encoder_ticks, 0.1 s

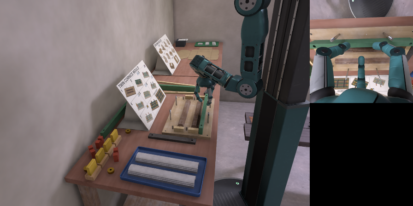R joints 47 -11 123 -43 -111 -98, 176 -205 115, 0 0 -100, 81 58 0, 51, tips 0 -40 153, 35 20 152, -18 11 153. Torso joints 829. Base. Camera 542 848 701, -7 -88 -47, -99 12 -8
2581,1920,3444,1558,783,927,51,0,-40,153,35,20,152,-18,11,153,829,0,0,2048

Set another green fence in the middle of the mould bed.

2570,1927,3435,1555,778,934,51,0,-40,153,35,20,152,-18,11,153,829,13,0,2032
